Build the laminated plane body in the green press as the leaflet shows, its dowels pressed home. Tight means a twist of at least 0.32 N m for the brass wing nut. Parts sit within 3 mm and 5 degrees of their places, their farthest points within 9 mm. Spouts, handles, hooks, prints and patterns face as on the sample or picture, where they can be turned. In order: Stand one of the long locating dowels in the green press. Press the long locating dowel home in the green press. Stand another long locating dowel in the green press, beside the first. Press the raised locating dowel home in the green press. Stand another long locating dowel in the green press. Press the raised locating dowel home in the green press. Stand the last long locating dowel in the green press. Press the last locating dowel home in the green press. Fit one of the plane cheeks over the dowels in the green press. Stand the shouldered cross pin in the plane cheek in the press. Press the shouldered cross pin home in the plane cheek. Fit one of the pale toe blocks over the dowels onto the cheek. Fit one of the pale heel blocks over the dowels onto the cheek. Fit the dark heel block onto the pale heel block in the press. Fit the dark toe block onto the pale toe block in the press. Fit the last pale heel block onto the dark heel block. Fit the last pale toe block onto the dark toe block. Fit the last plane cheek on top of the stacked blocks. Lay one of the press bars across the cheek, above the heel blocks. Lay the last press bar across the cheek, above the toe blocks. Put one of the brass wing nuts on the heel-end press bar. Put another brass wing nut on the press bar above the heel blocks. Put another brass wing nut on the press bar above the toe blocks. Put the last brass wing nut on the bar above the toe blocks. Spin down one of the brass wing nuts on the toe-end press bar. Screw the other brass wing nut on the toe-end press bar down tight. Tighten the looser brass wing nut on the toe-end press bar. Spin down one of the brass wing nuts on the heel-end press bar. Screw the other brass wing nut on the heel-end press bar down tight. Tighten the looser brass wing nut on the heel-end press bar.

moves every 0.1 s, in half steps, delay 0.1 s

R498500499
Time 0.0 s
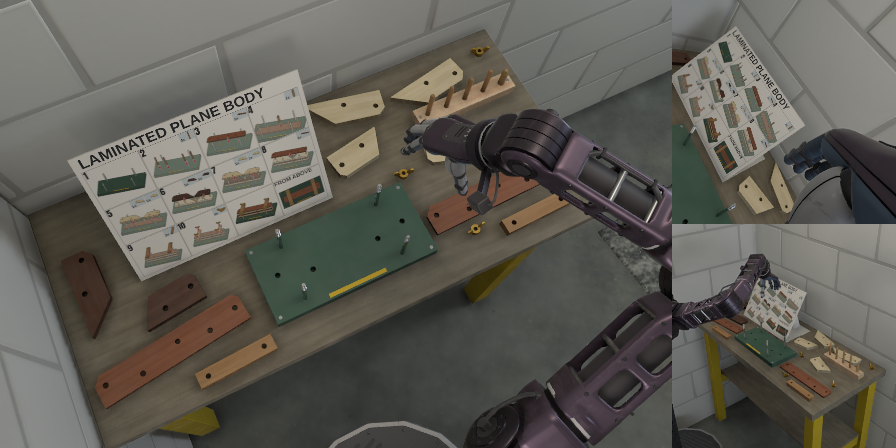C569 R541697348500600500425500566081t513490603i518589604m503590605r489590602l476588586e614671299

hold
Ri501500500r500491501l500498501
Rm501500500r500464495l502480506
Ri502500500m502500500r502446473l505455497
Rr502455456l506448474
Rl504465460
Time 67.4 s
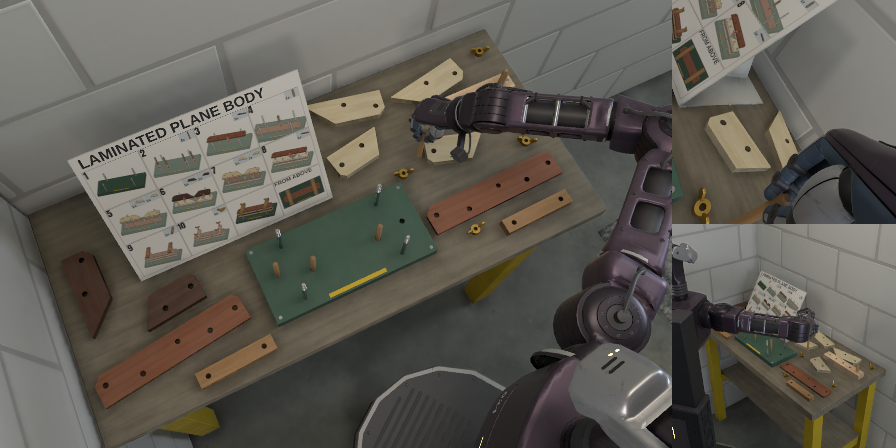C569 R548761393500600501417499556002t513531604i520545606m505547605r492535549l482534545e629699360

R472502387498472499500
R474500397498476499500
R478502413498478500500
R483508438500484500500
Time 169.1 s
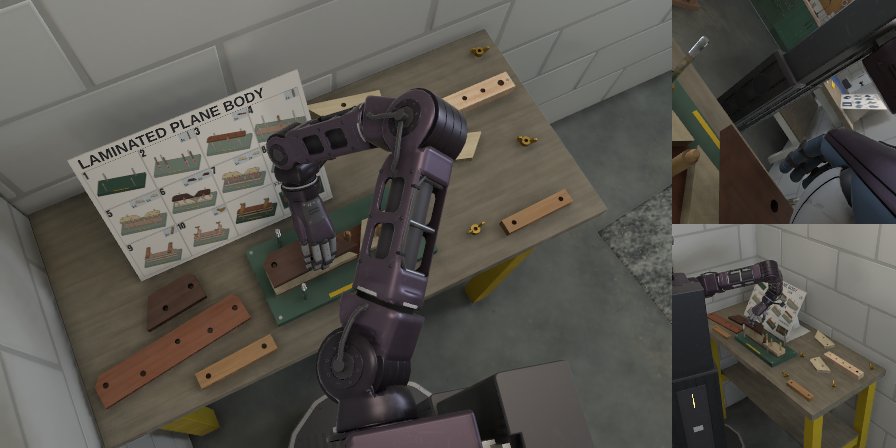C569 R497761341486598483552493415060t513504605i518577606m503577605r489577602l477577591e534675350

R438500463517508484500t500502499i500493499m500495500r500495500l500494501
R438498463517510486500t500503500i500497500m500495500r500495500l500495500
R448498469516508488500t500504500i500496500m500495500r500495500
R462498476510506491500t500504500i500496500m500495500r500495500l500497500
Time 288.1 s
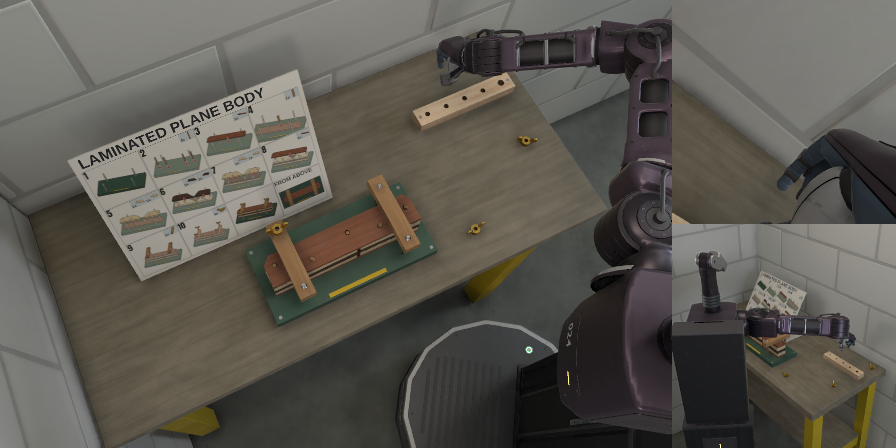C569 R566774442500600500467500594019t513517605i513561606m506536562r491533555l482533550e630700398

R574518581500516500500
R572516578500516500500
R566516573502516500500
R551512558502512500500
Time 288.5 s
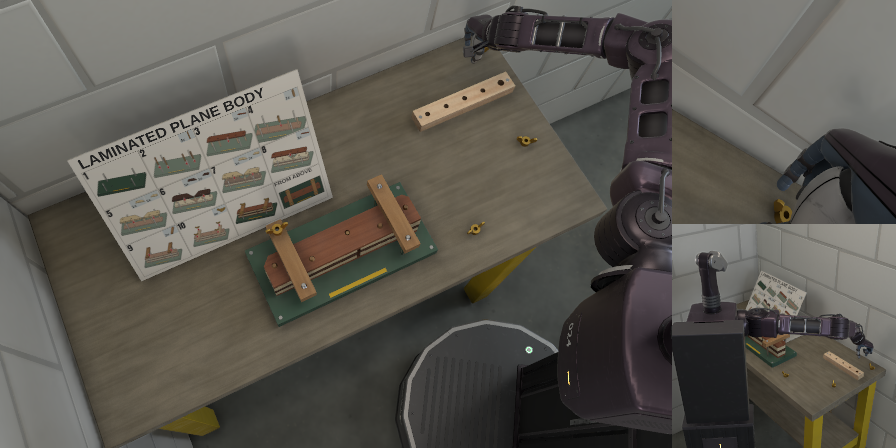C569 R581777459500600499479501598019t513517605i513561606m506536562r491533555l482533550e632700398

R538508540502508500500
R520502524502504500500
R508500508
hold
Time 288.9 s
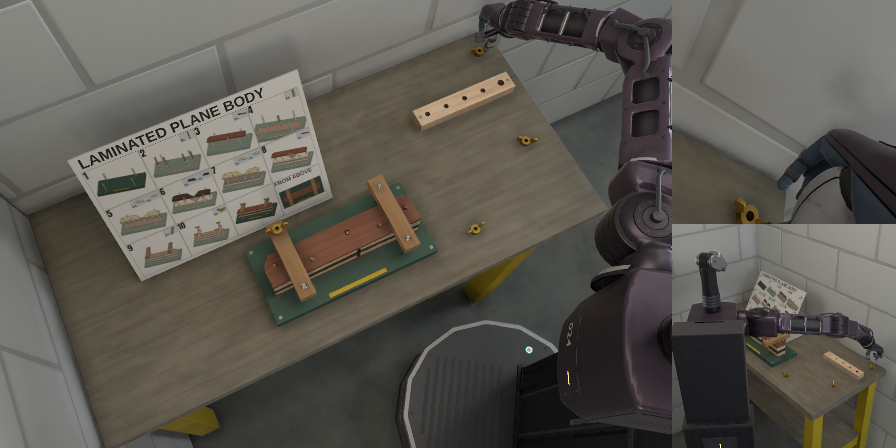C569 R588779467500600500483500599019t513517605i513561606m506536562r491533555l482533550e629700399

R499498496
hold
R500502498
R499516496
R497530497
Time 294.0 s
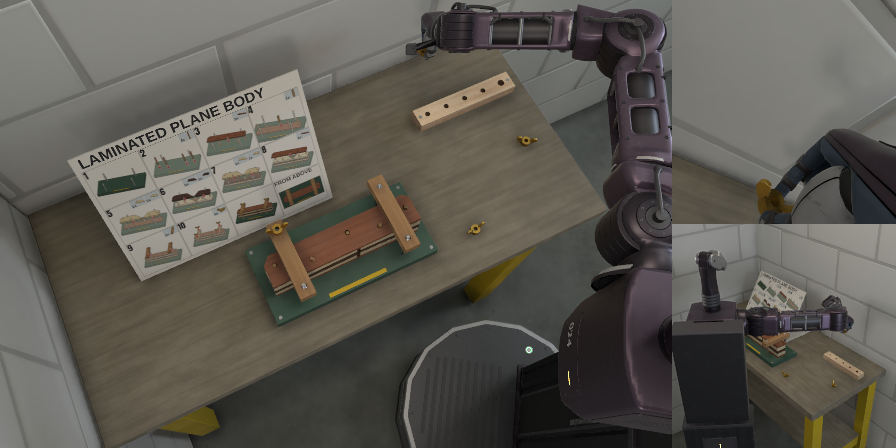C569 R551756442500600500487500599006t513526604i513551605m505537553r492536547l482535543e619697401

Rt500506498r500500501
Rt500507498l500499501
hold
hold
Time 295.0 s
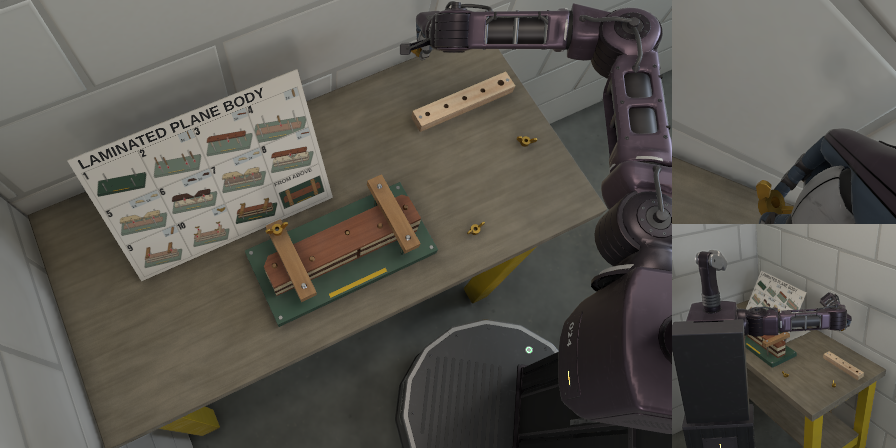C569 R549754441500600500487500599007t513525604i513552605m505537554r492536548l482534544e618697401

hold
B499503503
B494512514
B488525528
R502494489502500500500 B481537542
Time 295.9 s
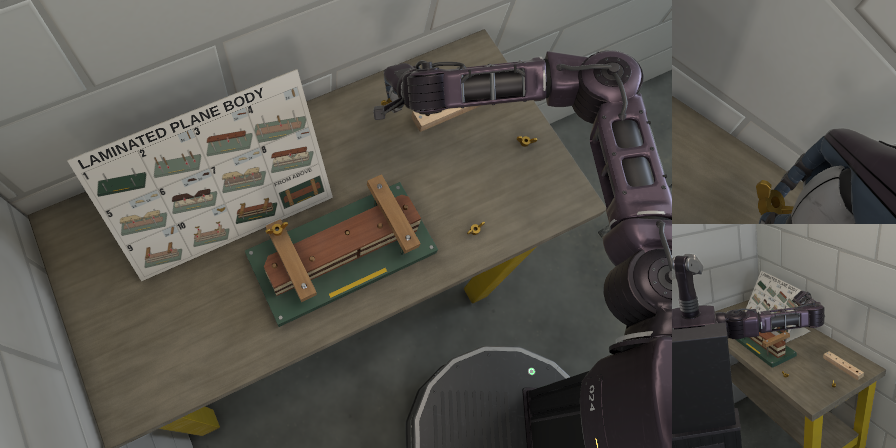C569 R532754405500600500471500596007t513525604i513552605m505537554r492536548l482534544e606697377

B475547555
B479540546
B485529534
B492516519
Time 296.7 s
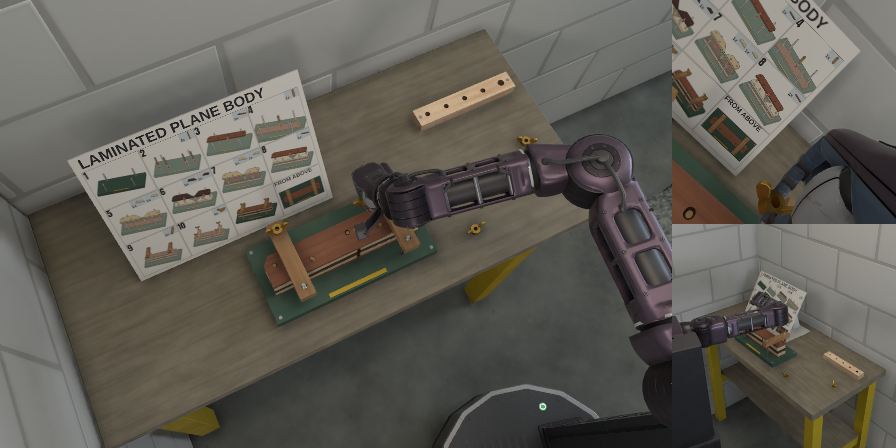C569 R520754361500600500453500588007t513525604i513552605m505537554r492536548l482534544e598697347

hold
hold
hold
hold
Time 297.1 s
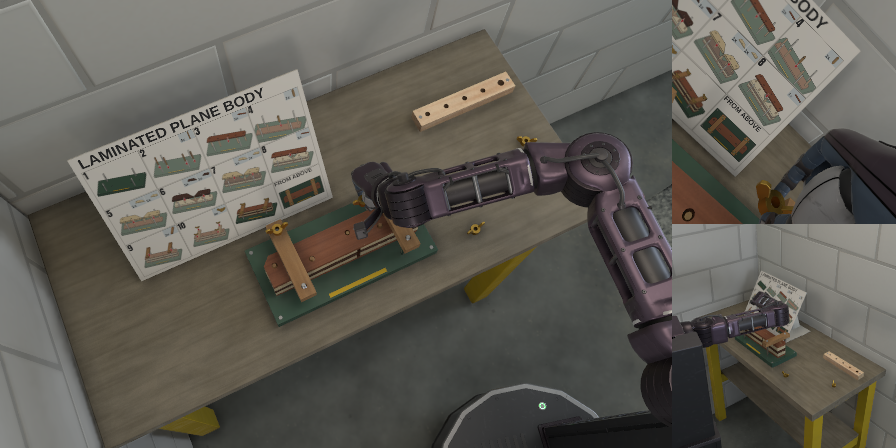C569 R520754360500600500453500588007t513525604i513552605m505537554r492536548l482534544e598697347

R490500484
R477500464
R462500443500502500500
R453502429
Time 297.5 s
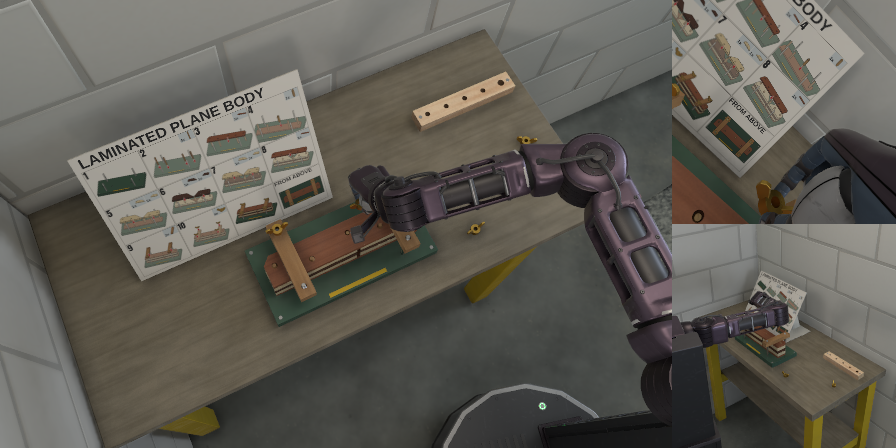C569 R518754358500600500453500588007t513525604i513552605m505537554r492536548l482534544e595697346

R444504419500502500500
R441504415500502500500
R440504411
R443504415500502500500t501508498m500500501e426498456
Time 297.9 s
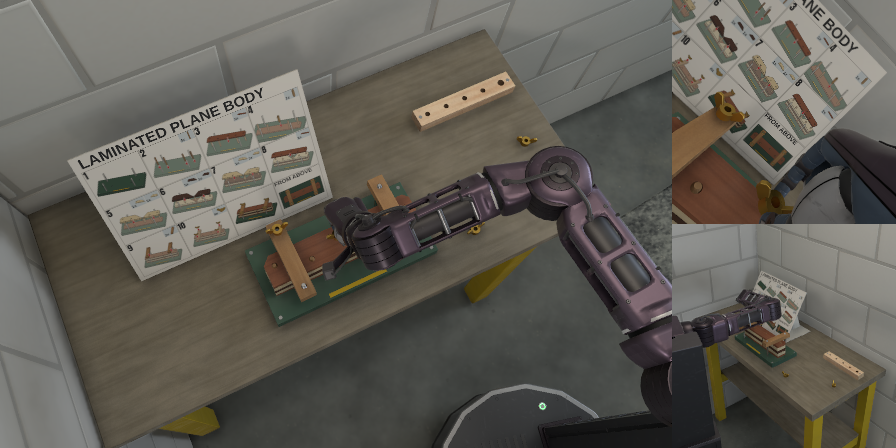C569 R507755342500600500454500589007t513525604i513552605m505537554r492536548l482534544e582698341

R446502420t501507498e429488453
R453502431500502502500t501509498i501492498e438484455
R470508452t501507498i501494498e457492465
R485514471e475498479
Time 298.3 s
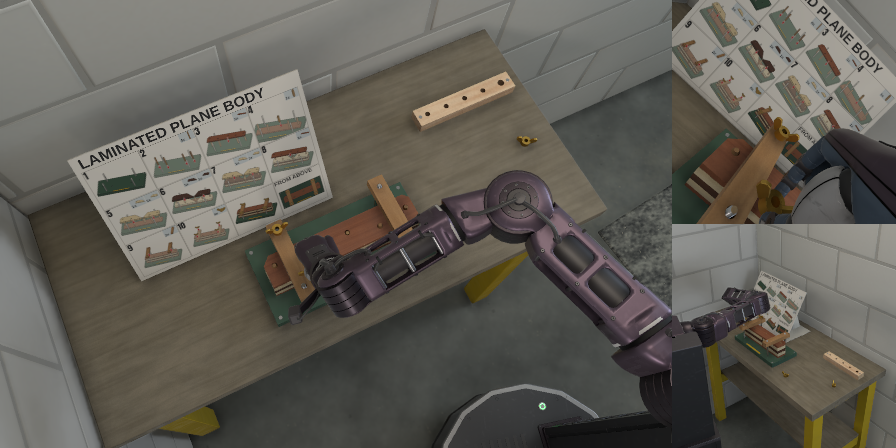C569 R495756326500600500456500590007t513525604i513552605m505537554r492536548l482534544e567696331

R495510487i501493498
hold
hold
hold
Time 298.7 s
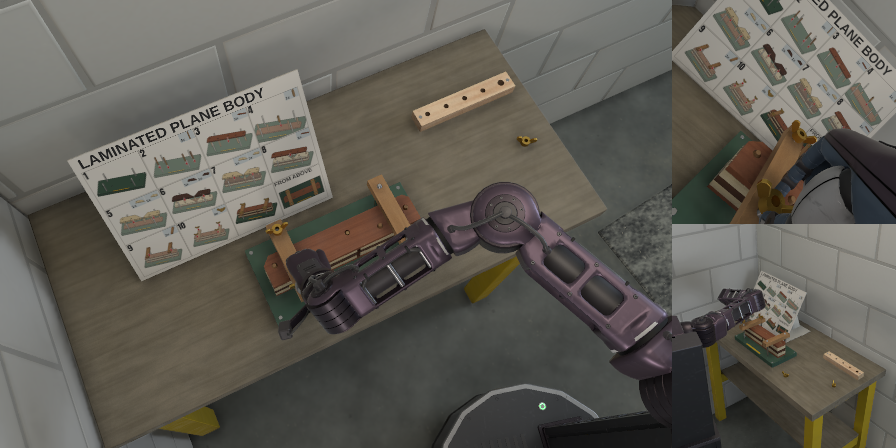C569 R493758323500600500456500590007t513526604i513552605m505537555r492536548l482534544e564696328

hold
hold
R502498500
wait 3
R506504499502500501500
R508510500e500498502
R508512500502500501500e498496500
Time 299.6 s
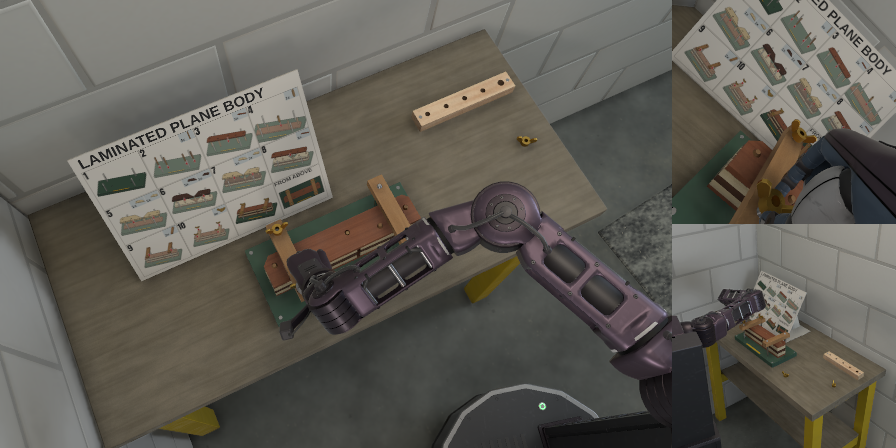C569 R493759323499600501456499590007t513526604i513552605m505537555r492536548l482534544e564696328

R504508499e498496499
R502506500e498500499
R502506500e498502500
Re498502500
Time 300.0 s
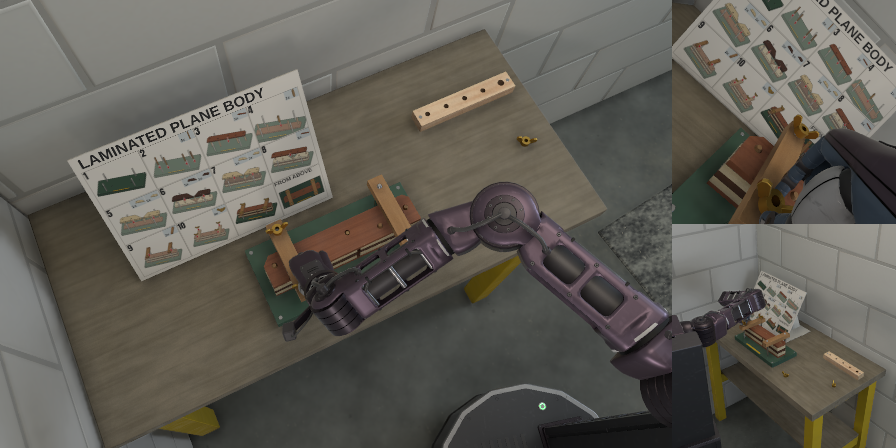C569 R494761323499600501456498590007t513526604i513552605m505537555r492536548l482534544e564695328

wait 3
Rt500503499i501496499
Rt500501500i500500501
Rt500498500i500502500
Rt500496500i500504500
Rt500494500i500506499m500500502r500500501l500500501
Rr500500503
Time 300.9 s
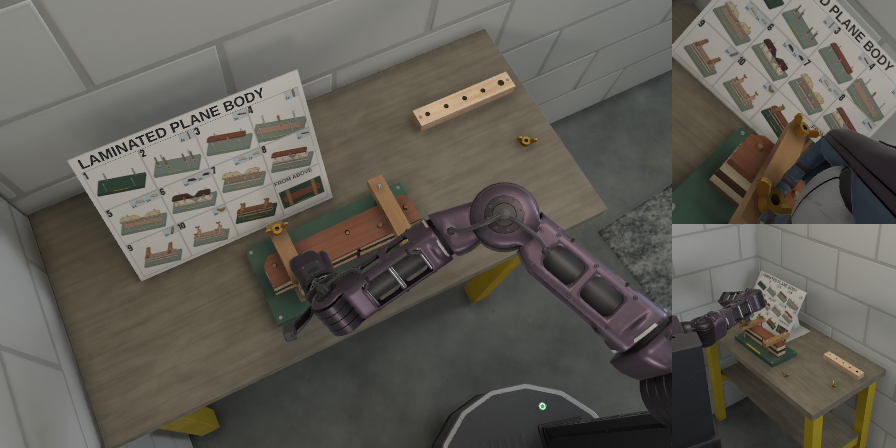C569 R494762323499600501456498590009t514524604i513554606m505537555r492536548l482534544e564695328

R501498498t499497501m500498504r500498505l500499504
Rm500499506
R501488498m500500505r500500503l500500503
R501470498r500500502l500500501e502480500
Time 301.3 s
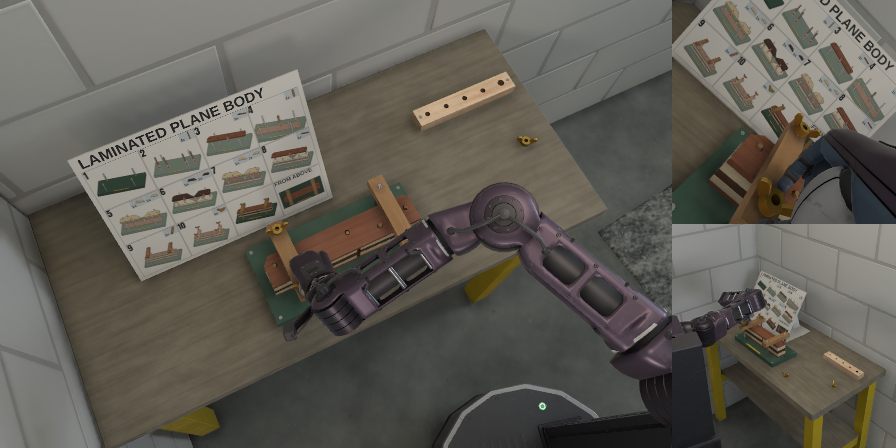C569 R494762323499600501456498590016t513519605i513560605m505536559r492534553l482533547e564695328

R515456505500498500500t500498500i500501500r500500502l501499502e515470513
R540454513500494500500m500500501l501499502
R568468527500490500500i500501500
R589488539500486500500
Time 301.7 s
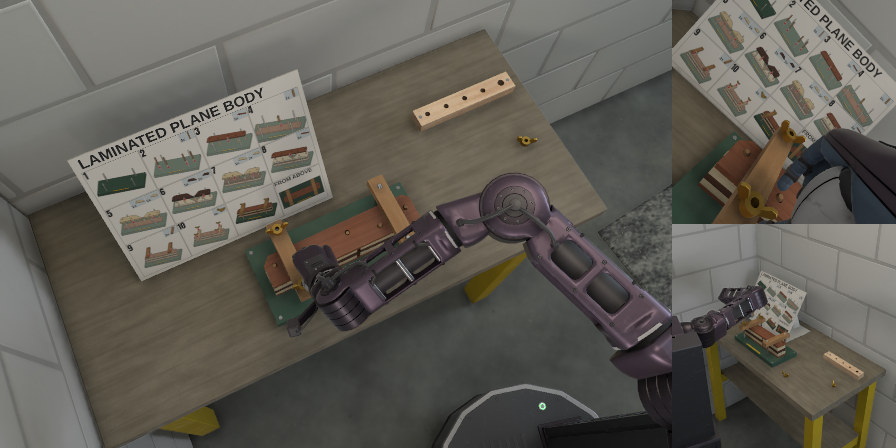C569 R497755324499600501454498589018t513518605i513561605m505537562r492534555l482533549e568691331

R598502543500486498500
R600508542500486498500
R602508542500484498500
R602510542500484500500
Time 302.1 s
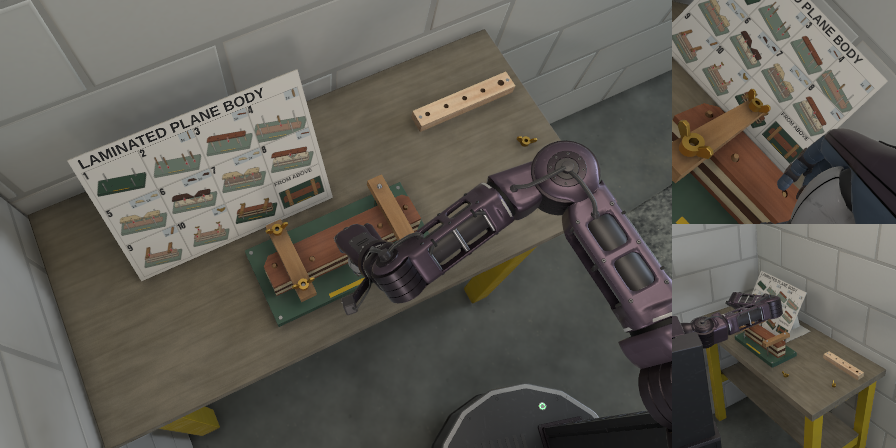C569 R516754333499600501446499584019t513517605i513561605m505537562r492534555l482533550e588695344

R602510542500484500500e625524524
R600510542500484498500e624506514
R598514543500484498500e622490504
R596526541500486498500e618494495
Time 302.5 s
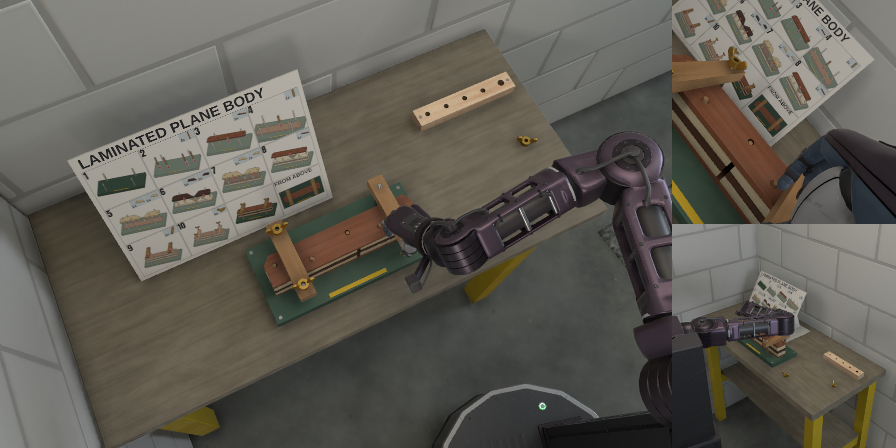C569 R536756342499600501436499577019t513517605i513561605m505537562r492534555l482533550e614700349

R591538538500486500500
R587550537500486498500
R584556536500486498500
R584558536500488500500
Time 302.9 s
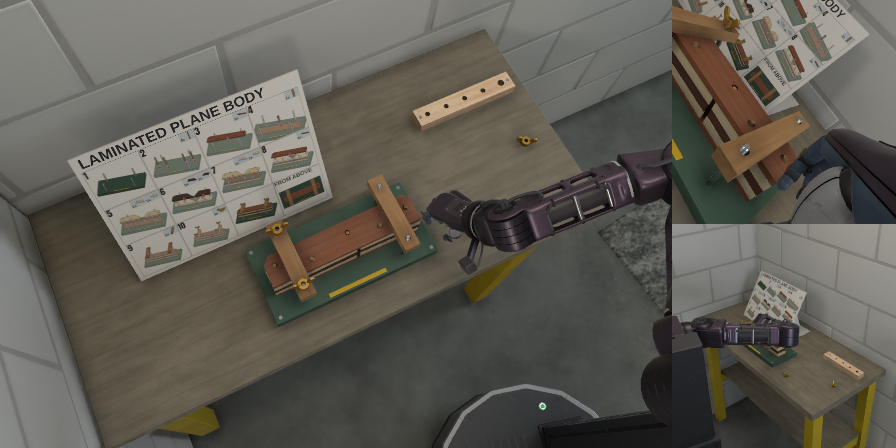C569 R555763350500600500428499570019t513517605i513561605m505537562r492534555l482533550e636699347

R580556533500488500500e568500476
R573552530500488498500e552504478
R557542524500490498500e535502484
R541530517500494500500e522500489
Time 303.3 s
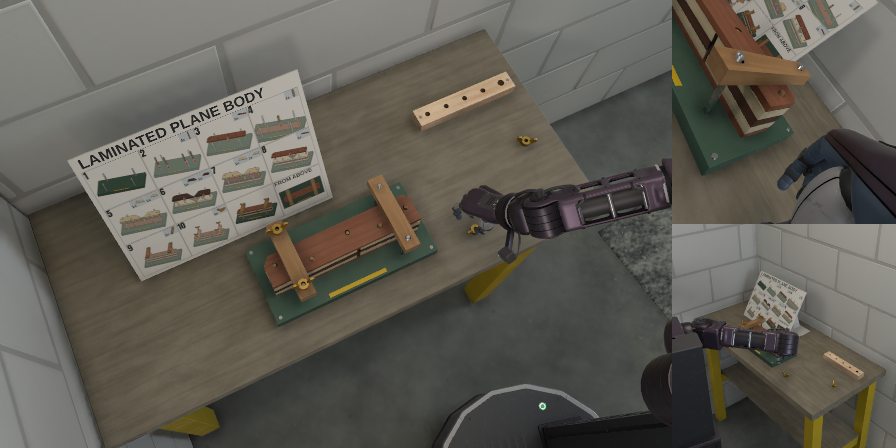C569 R572775358500600500422500563019t513517605i513561605m505537562r492534555l482533550e650699342

R523518509500496500500e509498496
R509506502
hold
hold
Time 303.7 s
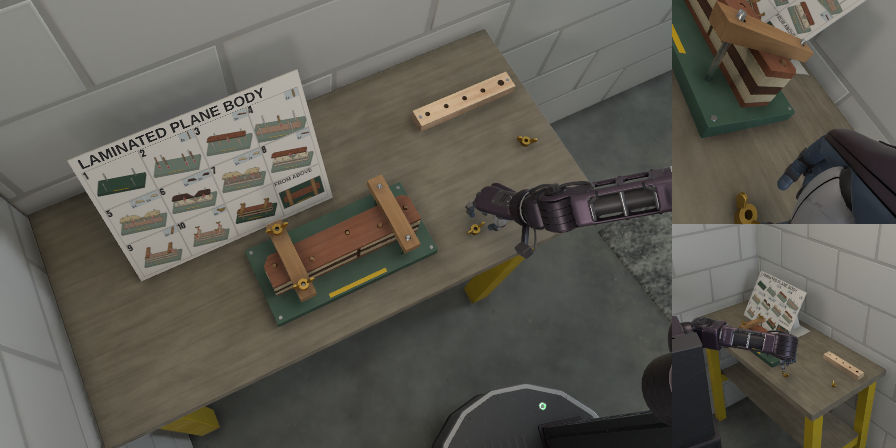C569 R578779360500600500420500560019t513517605i513561605m505537562r492534555l482533550e653698341

hold
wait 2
R495500497
hold
hold
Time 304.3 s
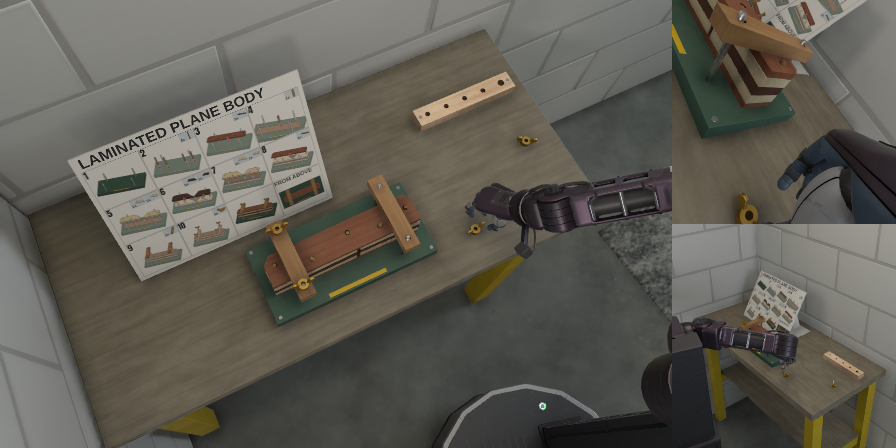C569 R578779360500600500420500560019t513517605i513561605m505537562r492534555l482533550e653698341

hold
R498518499
R498534499500498500500
R498540499
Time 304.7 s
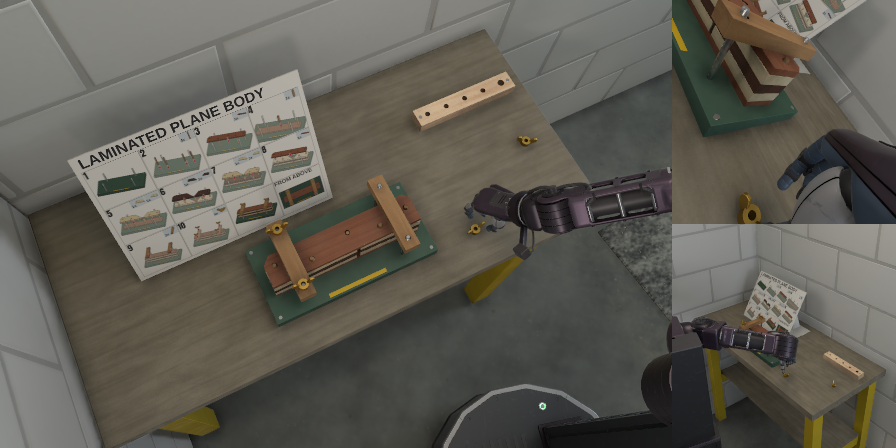C569 R578782360500600500420500560019t513517605i513561605m505537562r492534555l482533550e653699341

R498538499
R498534499
R497528497
R499516496
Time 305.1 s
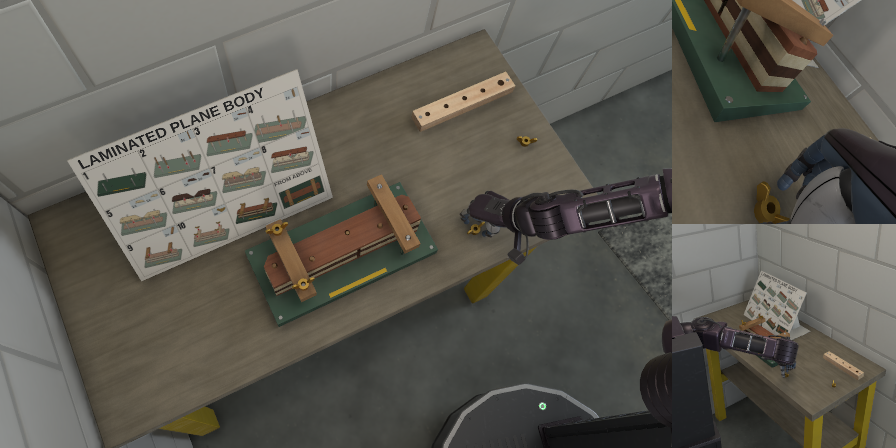C569 R577789360500600500420500560019t513517605i513561605m505537562r492534555l482533550e651705341

R499506496
hold
Rt500506500i500496500
hold
Rt500506500i500496500
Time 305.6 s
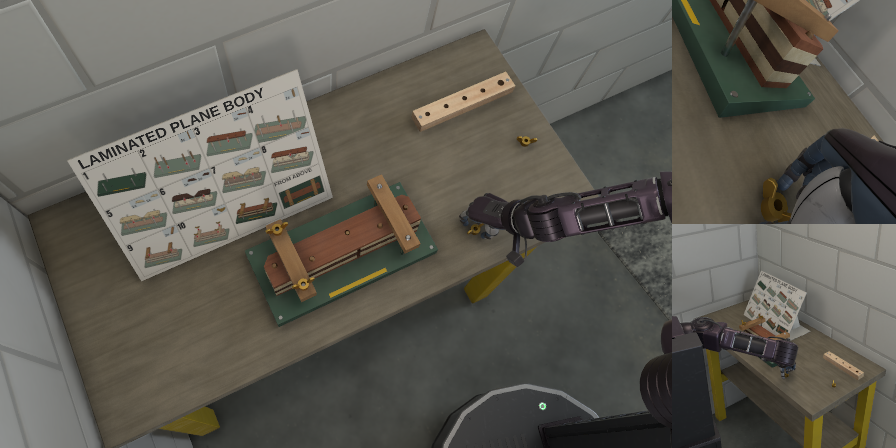C569 R577791360500600500420500560018t513518605i513561605m505537562r492534555l482533550e651707341

Rt500506499i500496500
Rt500506499i500496500
Ri500496500
Rt500504500i500495500
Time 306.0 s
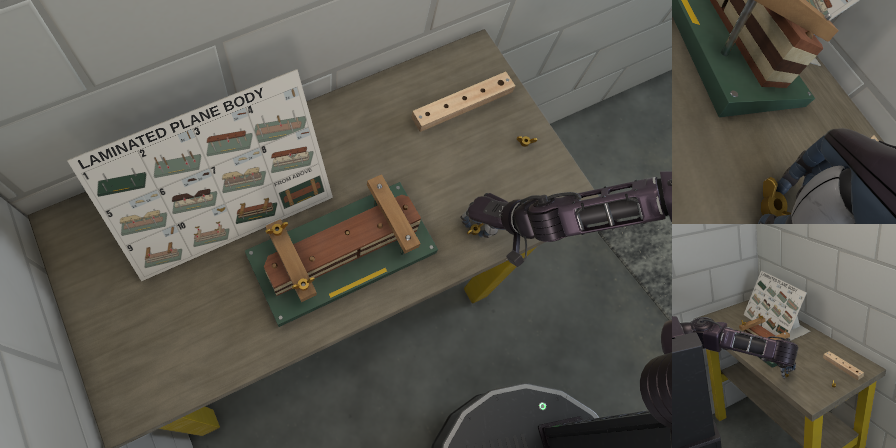C569 R577791360500600500420500560009t513525604i513556605m505537562r492534555l482533550e651707341

Rt500503500i500495500
Rt500502499i500496499
Rt501507497i502491497m500500498r500500499l500500499
Rt501513495i502486495m500500497r500500497l500500498
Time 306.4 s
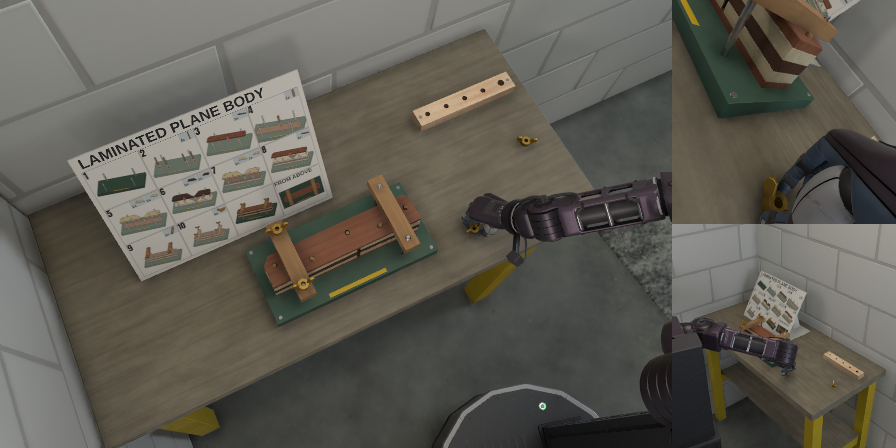C569 R577790360500600500420500560006t513526605i513554606m505537562r492534555l482533550e651707341

Rt501514495
Rt501514496m500500497l501500498
Ri502487496m500500497r500500498l501501498
Rr500500498
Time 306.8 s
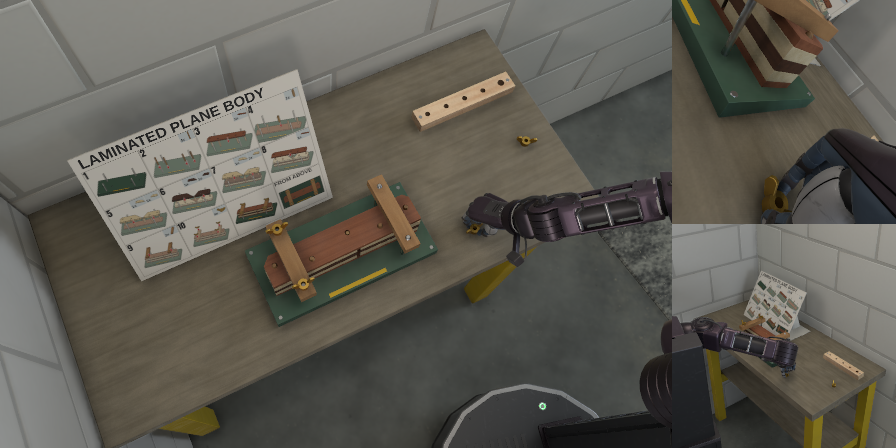C569 R577791360500600500420500560005t513527604i513553605m505537559r492534553l482533548e651707341

Rm500500497r500500498l500500498
hold
Ri502486495m500500498r500500498l500500498
Rm500500498r499500498
hold
R500500500
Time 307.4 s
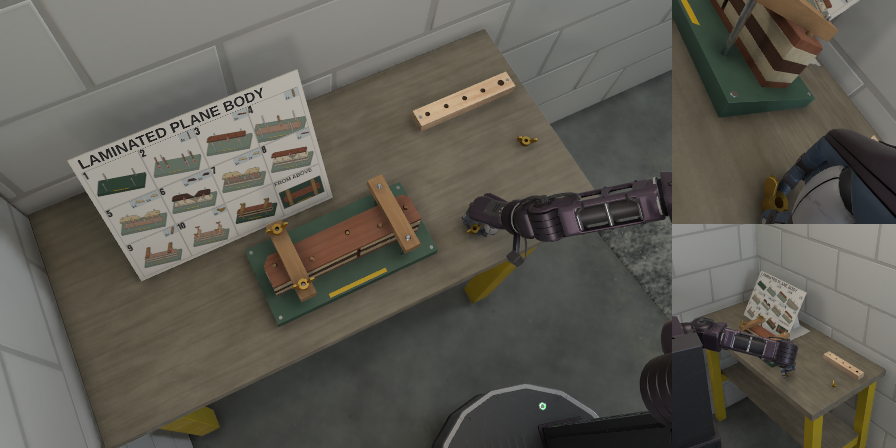C569 R577791360500600500420500560005t513527604i513553605m506537555r492534549l482533545e651707341

Rm500501498r500501499l500501499
hold
hold
R498480499
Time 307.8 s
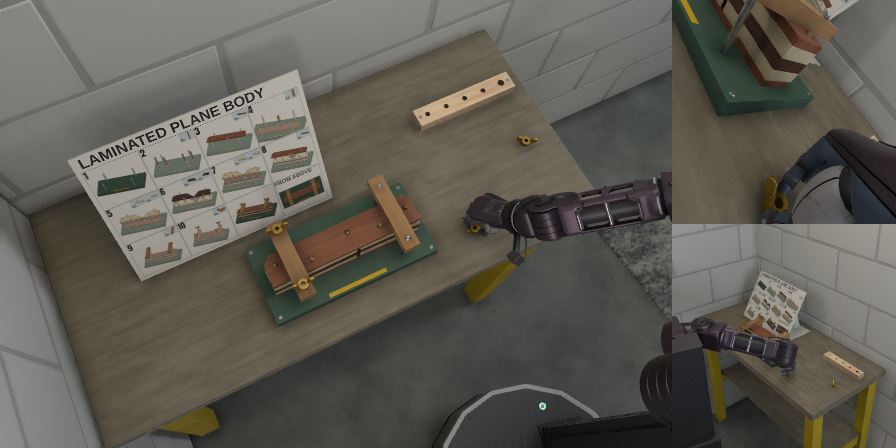C569 R578791360500600500420500560005t513527604i513552605m506538552r492535548l482534543e651707341

R490458500500502500500r500501499l500501499
R464442504500508500500
R437436511500516500500
R417432515500522500500
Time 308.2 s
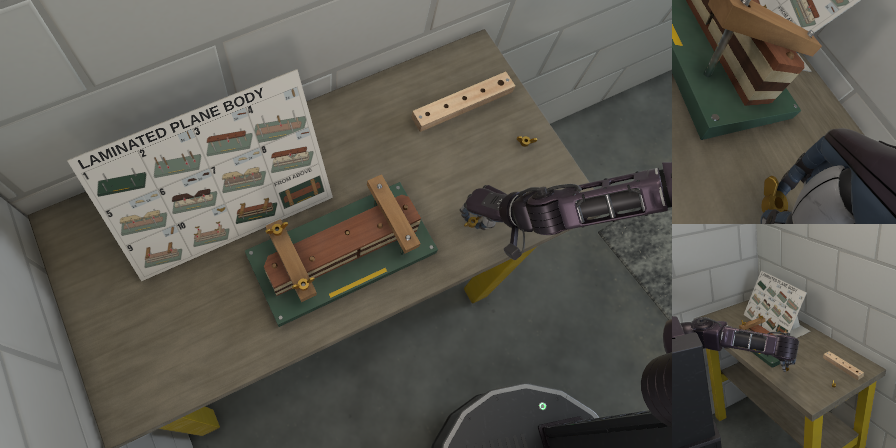C569 R573782361500600500422500563005t513527604i513552605m506538552r492536547l482535543e650702342

R410428517500524500500
R406428518500526500500e427498521
R406428518502526500500
R400434519502528500500
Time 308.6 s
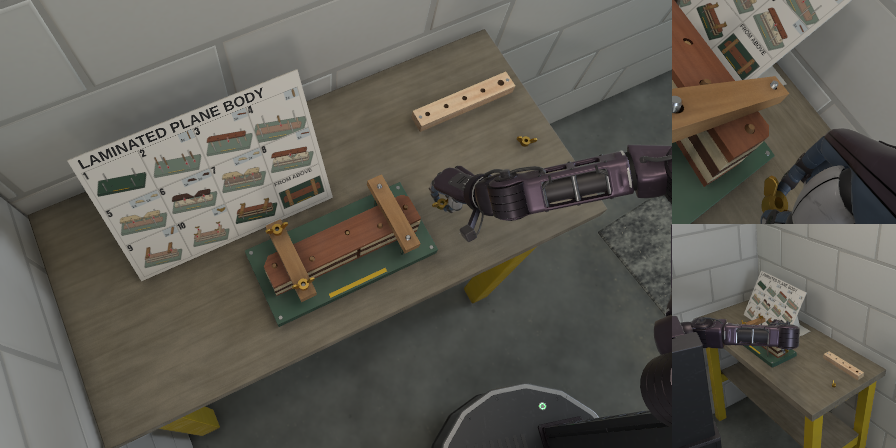C569 R555768366500600499434501575005t513527604i513552605m506538552r492536547l482535543e637699347

R398446520502528500500
R399460517500528502500
R410474517500524502500
R435492511502518500500
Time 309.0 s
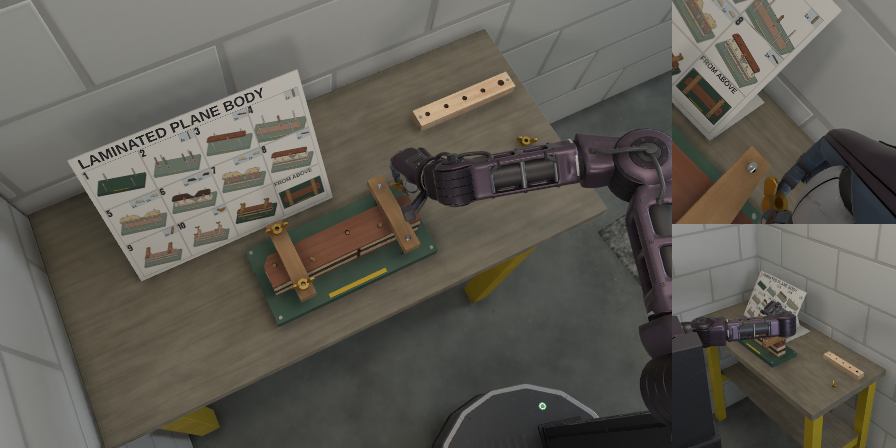C569 R535758370500600499450501587005t513527604i513552605m506538552r492536547l482535543e616699349

R461504507502512500500
R484508502
hold
hold
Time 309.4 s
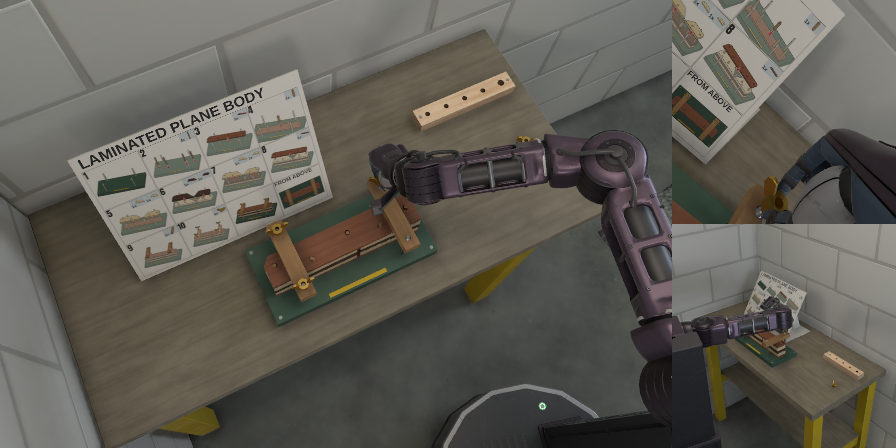C569 R527759371500600500456500590005t513527604i513552605m506538552r492536547l482535543e605698348

hold
hold
R501498498
hold
hold
R501498498
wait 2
R499504496502500500500
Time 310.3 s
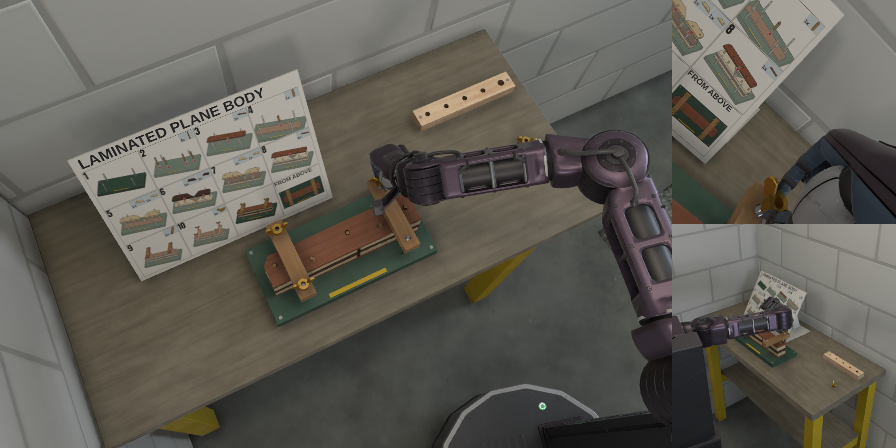C569 R528758371500600500456500590005t513527604i513552605m506538552r492536547l482535543e605698348

R499510494
R499512494502500500500
R499510496
R500508498
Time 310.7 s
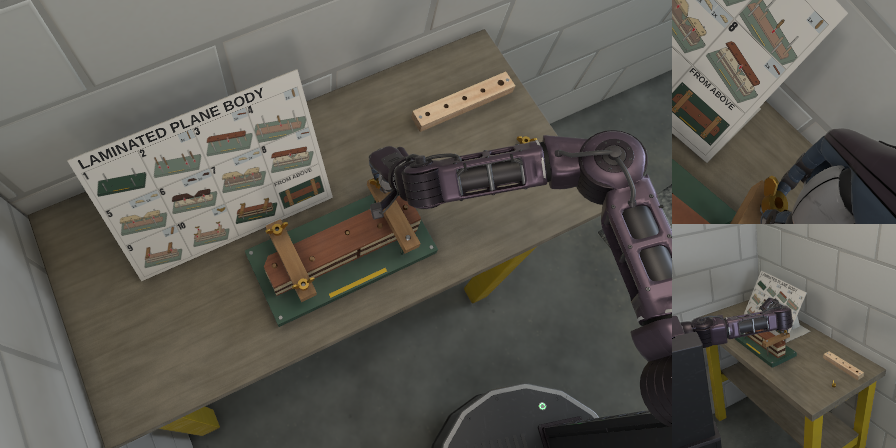C569 R527760371500600501456499590005t513527604i513552605m506538552r492536547l482535543e604698348

R501508498
R501504498
hold
hold
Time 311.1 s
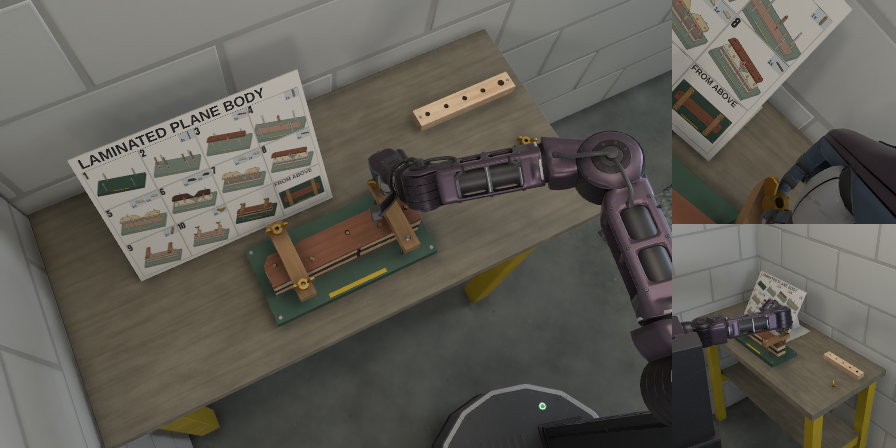C569 R527762371500600501456499590006t513527604i513553605m506538552r492536547l482535543e603698348

Rt500507498i501493498
Rt500501500i500500501
Rt500498500i500502500
Rt500496500i500504500
Rt500493500i500505499m500500502r500500501l500500501
Rt500493500i500506500m500499505r500497503l501497503
Rt500495500i500503500r500499505l500499504
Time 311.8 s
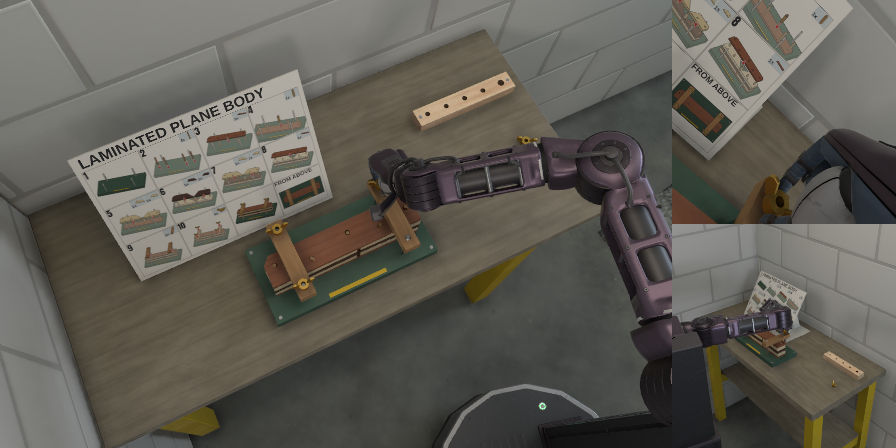C569 R527762371500600501456499590013t512522604i513558605m506538553r492535548l482535543e603698348

Rt500498500m500500505r500499503l500498505
R500488498m500500505r500500502
R500468498m500500505r500501503l501499503
R518456506500504500500t500498500i500501500
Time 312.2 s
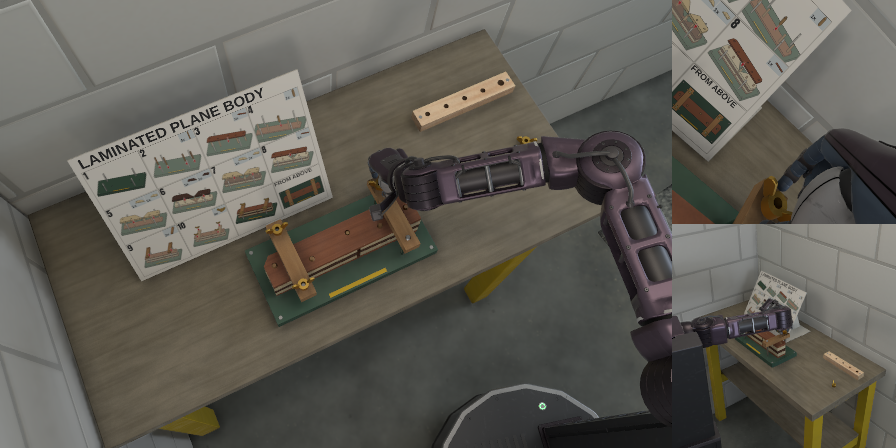C569 R527760371500600501456499590017t512519604i513560605m506537560r492534552l482533548e604698348

R548460520500510500500r500500503
R574480534500514500500l500500501e565510505
R590508543500518500500e573514504
R599528545500520500500
